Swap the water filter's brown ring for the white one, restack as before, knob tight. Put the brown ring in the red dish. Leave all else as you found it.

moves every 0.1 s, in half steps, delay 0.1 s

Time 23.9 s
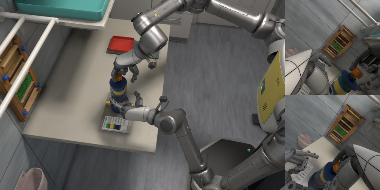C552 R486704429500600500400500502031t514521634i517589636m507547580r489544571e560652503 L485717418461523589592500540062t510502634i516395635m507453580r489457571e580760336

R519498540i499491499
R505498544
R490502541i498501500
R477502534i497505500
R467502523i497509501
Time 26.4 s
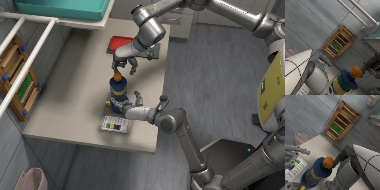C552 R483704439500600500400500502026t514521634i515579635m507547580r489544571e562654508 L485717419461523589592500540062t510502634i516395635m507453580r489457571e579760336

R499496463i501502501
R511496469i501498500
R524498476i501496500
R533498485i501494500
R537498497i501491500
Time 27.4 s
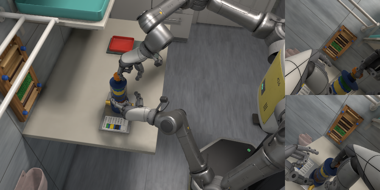C552 R491703432499600500400499501024t514521634i518575635m507547580r489544571e562652508 L485717418461523589592500540062t510502634i516395635m507453580r489457571e580760336

R477502534i497505500
R469502520i498509501
R464502507i498511501
R465502490i498513502
R470502478i499511501
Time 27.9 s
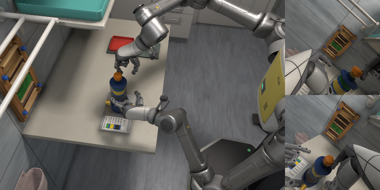C552 R485703439500600500400500502024t514521634i516574634m507547580r489544571e562653509 L485717419461523589592500540062t510502634i516395635m507453580r489457571e579760336

R475496472i500507501
R478492477
R486494490i501498500
Ri501496500
Ri501496500
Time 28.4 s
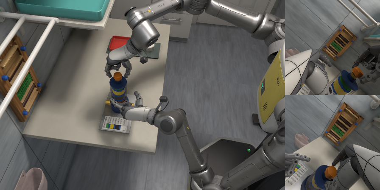C552 R478703434500600500400500502029t514521634i515585636m507547580r489544571e559654502 L485717418461523589592500540062t510502634i516395635m507453580r489457571e580760336

hold
R506498498
R515498493
R523500487
R528500481
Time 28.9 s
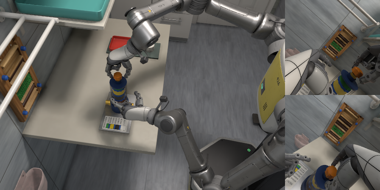C552 R479703434500600500400500502028t514521634i516581636m507547580r489544571e559654502 L485717418461523589592500540062t510502634i516395635m507453580r489457571e580760336

R531498478i500497499
R534498483i500493499
R538498494i501490499
R538496513i500488499
R532496528i500490499
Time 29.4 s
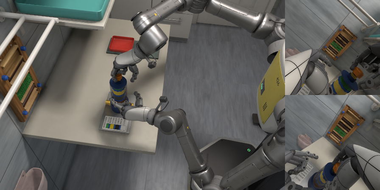C552 R486703429500600500400500502029t514521634i517585636m507547580r489544571e560652503 L485717418461523589592500540062t510502634i516395635m507453580r489457571e580760336

R518498538i499494499
R505500542
R489502539i498503500
R477502532i498506501
R469502520i498510502
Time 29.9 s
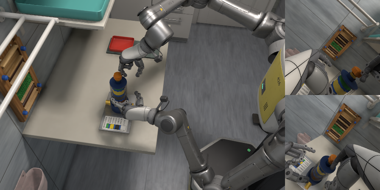C552 R490702437499600500400499501022t514521634i517570634m507547580r489544571e563651510 L485717418461523589592500540062t510502634i516395635m507453580r489457571e580760336

R466504506i498512502
R467502489i498512501
R474500477i499510501
R485498467
R499498463i501502500
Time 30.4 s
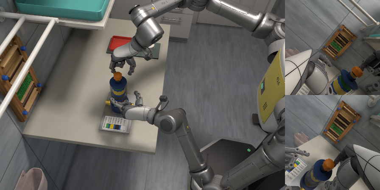C552 R481703438500600500400500502028t514521634i515584635m507547580r489544571e561653506 L485717418461523589592500540062t510502634i516395635m507453580r489457571e579760336

R513496467i501499500
R523496474i501497500
R533496485i501495500
R537498497i501491499
R536498514i501491499
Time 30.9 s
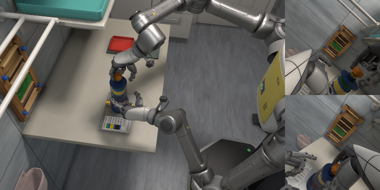C552 R484703429500600500400500502031t514521634i516588636m507547580r489544571e560652502 L485717418461523589592500540062t510502634i516395635m507453580r489457571e580760336

R530498528i500493499
R518500536i499498500
R504500541
R489502539i498504500
R477502532i498507501
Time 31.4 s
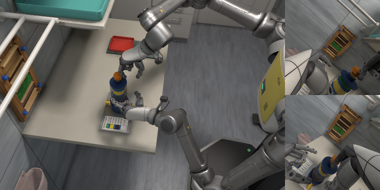C552 R491702435499600500400499501023t514521634i517573635m507547580r489544571e563651509 L485717418461523589592500540062t510502634i516395635m507453580r489457571e580760336

R469504520i498509501
R466504504i499510501
R469502489i500508501
R474500479
R476496476i501500500
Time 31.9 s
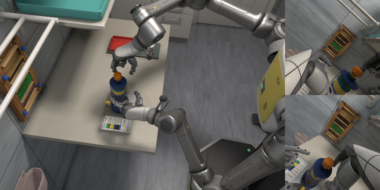C552 R483703439500600500400500502029t514521634i515584635m507547580r489544571e562653508 L485717418461523589592500540062t510502634i516395635m507453580r489457571e579760336

R478494482i501498500
R486494490i501497500
Ri500497500
hold
hold
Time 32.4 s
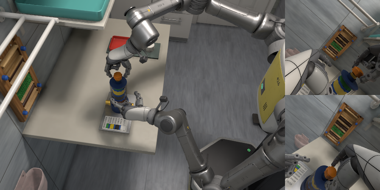C552 R478702434500600500400500502028t514521634i516582636m507547580r489544571e559653502 L485717418461523589592500540062t510502634i516395635m507453580r489457571e580760336

R501496502i500498500
R501494502t500504501i500494500
Rt501507501i500491500
Rt501510501i500489500
Rt501507500i500494500
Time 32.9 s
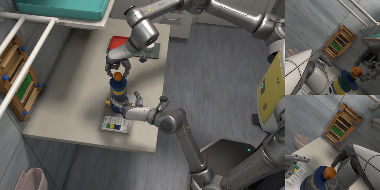C552 R478702435500600500400500502022t514524634i516576636m507547580r489544571e559653502 L485717418461523589592500540062t510502634i516395635m507453580r489457571e580760336

Rt501505499i500499499
Rt501508498i502490498
Rt501515496i502482495m500500497r500500497
Rt502520494i504476493
Rt501520494i503477493m500500496r500500497
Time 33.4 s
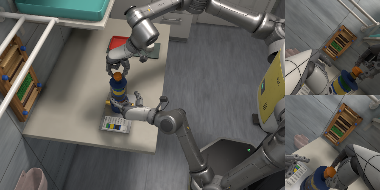C552 R478702435500600500400500502015t515529634i516573636m507547579r489544570e559653502 L485717418461523589592500540062t510502634i516395635m507453580r489457571e580760336

Rt502521494m500500497r500500497
Rt502520494m500500497r500500497 L501498504
R504488501t502521494m500500497r500500497 L497500511
R504478501t502521494m500500497r500501497 L494502521
R505466503t502520494m500500497r500501497 L488506535
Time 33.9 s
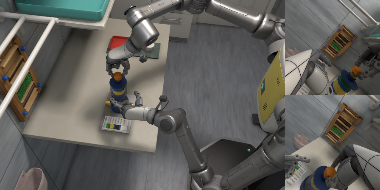C552 R478701435500600500400500502014t515529634i516572636m507547574r489544565e559653502 L484717419461523589592500540062t510502634i516395635m507453580r489457571e579760337

R507462508t502520494m500500497r500501497 L483508547
R518474530t502521494m500500497 L484508543
R530494556t502521494m500501497r500501498 L487506533t500498500i500502500
R543510579t502521494 L491504526t501494500i500505500
R550518593t502521494r500501499 L494502521t501491500i500508500
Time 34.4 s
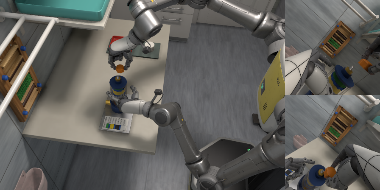C552 R481695440500600500400500502015t515529634i516572636m507548569r489545561e563649508 L480720428461523589592500540061t510502634i516396635m507453580r489457571e577760346

R553526597t502521494 L498500513t502490500i500510500
R551536591t502521494 Lt502490500i500510500
R543556579t502521494 Lt500499500i500505500
R537576564t501521494 Lt500495500i500505500r500500499
R526594542t501521494 Lt500487500i501513500m500500497r500500497
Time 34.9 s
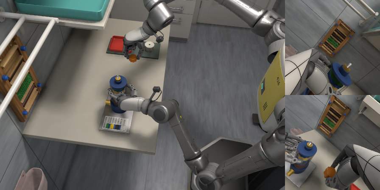C552 R493704464499600500400499502015t515529634i516572636m507548568r489546560e575654531 L479720432461523589592500540046t512491634i516406635m507453580r489457571e576760349

R513602523t501521494 Lt501479499i501520499
R507608508t501521494 Lt501480498m500500496r500500497
R503610501t501521494 Lt501479498i502521498m500500497r500500497
R501608497t501521494 Lt501479498m500500497r500500497
R504606499t501521494 Lt501479498m500500497r500500497
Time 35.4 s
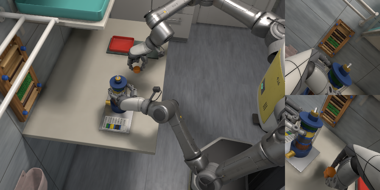C552 R497732470500600500400500502015t515529634i516572636m507548568r489546560e578667536 L479720432461523589592500540043t512490634i516407635m507453575r489456567e576760349

R504592499t501521494 Lt501479498m500500497r500499497
R502574499t501521494 Lt501479498m500500497r500499497
R502548499t501521494 L502490499503500501500t501479498m500500497r500499497e495496497
R503526497t501516496i503483495 L501480497505500503500t501479498m500500497r500499498e493496498
R502510499t500505499i501494499 L504468499505500503500t501479498m500499497r500499498e488492502
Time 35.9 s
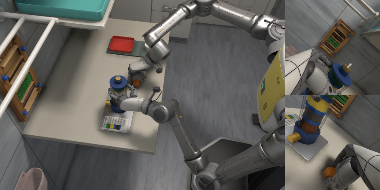C552 R497755470500600500400500502015t515529634i516572636m507548568r489546560e576679535 L479720432461522589592500540043t512490634i517408635m507453571r489455562e576760349

R502502499t500499500i500501500 L504462499t501479498r500498499
L502458499t501479498m500499499
Ri500501500 L502454499t501479498
Rt500499500 L502440499t501479498
Rt500497500i500503500 L501424497t501479498e453466504
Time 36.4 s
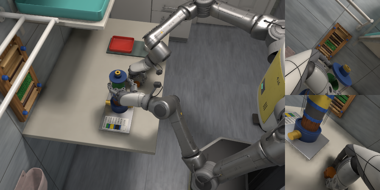C552 R497756470500600500400500502018t515527635i516574636m507548568r489546560e576680535 L479710432461520590592500540044t512490634i517408635m507452568r489453560e571757349

Rt499494499i500506499m500499503r500499503 L501412497t501479498e447458504
R502496499t499494499i500508499m500499507r500498506 L502408499t501479498e444452509
R502482499t499496500m500498508r500497507 L502408499t501479498e447450512
R502466499i500502500m500500507r500498507 L501408497t501479498e447446512
R503446497496504501500i500499500m499500505 L488412489t501479498e449444503
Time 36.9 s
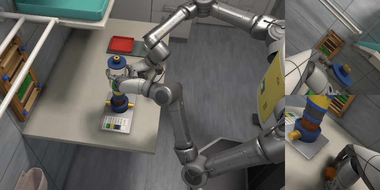C552 R497755470500600500400500502027t514521634i516582635m507547574r489544566e576679535 L479688432461520590592500540044t512490634i517408635m507452568r489453560e558746352

R504436492490508503500t500498500i501501501r500500503 L469424476t501479498e452444494
R503440489483516507500t499495500i500505501m500500502 L442450462t501479498e464454480
R500450487478520509500t499492500i500508500 L421476447t501479498e476464470
R502458485475522508500t499490500i500510500 L411494442t501479498e483470466
R503460484473524508500t498490500i500510500 L408502439t501479498e487474466
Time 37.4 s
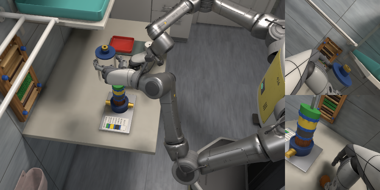C552 R497741468495599489401496513035t513516634i516586636m507547580r489543571e579674538 L467673425461520590592500540044t512490634i517408635m507452568r489453560e547732348

R503460484474526510500 L410518440t501479498e491480471
R503458484474524510500r500500501 L418538446t501479498e499490475
R503460484474524510500 L434564456t501479498e509510482
R503460484474524510500 L451586465t501479498e520528490
R503460484474524510500 L473604479t501479498e529544497
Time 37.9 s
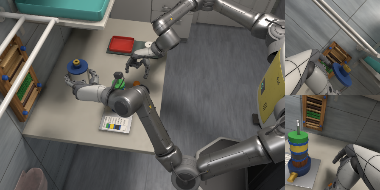C552 R496730463481593468407494536050t511506634i516596636m507547580r489543571e581675541 L444680411461520590592500540044t512490634i517408635m507452568r489453560e546728340

R503460484474524510500 L489608491t501479498e535550504
R505462484474524510500 L499610498t501479498e538552509
R505462484474524510500 L502608499t501479498e539548511
R503462482474522510500 L502610499t501479498e538544513
R503464484476520510500 L502604499t501479498e534538515
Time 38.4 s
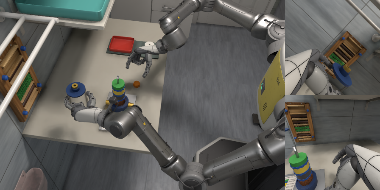C552 R496720459464580453418497557050t511506634i516596636m507547580r489543572e582677541 L440709408461520590592500540044t512490634i517408635m507452568r489453560e555741340

R504472486482516508500 L504592501t501479498e528532514
R503482491489512504500 L504572499t501479498e520522510
R503492495494506502500 L502546499t501479498
L502524499t501484499i501515499
L503510501t500495500i500505500
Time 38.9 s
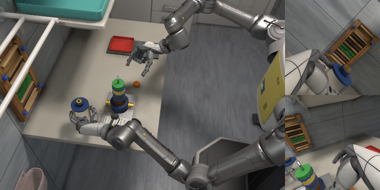C552 R496713455453571447426502568050t511506634i516596636m507547580r489543572e581679540 L440731408461520590592500540044t512490634i517408635m507452568r489453560e562748343

Lt500501500i500499500
L502500499
Lt500501500
Lt500501500i500499500
Lt500503500i500498500
R502496499 Lt499507500i500493500m500501504r500501503
Lt499510500i500491500m500501507r500501506
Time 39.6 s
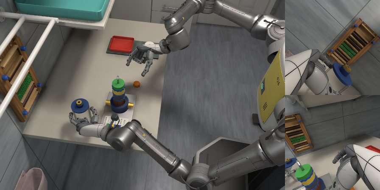C552 R496713456453571447426502568050t511506634i516596636m507547580r489543572e581679540 L440733408461520590592500540049t511493634i517404635m507452568r489453561e563749343

Lm500502508
Lm500500507r500501506
Lm500500505r500502504
Lr500502504
Lm500500502
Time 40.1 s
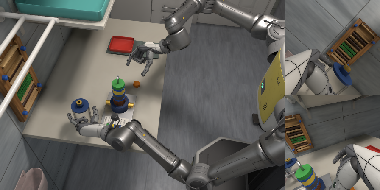C552 R496713456453571447426502568050t511506634i516596636m507547580r489543572e581679540 L440733408461520590592500540062t510503634i517396635m507453579r489456569e563749343

hold
Lr500500501
R501498497
hold
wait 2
L510494484
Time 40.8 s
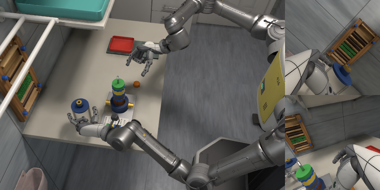C552 R496713455453571447426502568050t511506634i516596636m507547580r489543572e581679540 L440733408461520590592500540062t510503634i517396635m507453580r489456571e563749343

L518488465
L528482441
L539476429t500499500i499502500
L552482450497500499500t501496500i500505500
L562488491495500497500i500505500
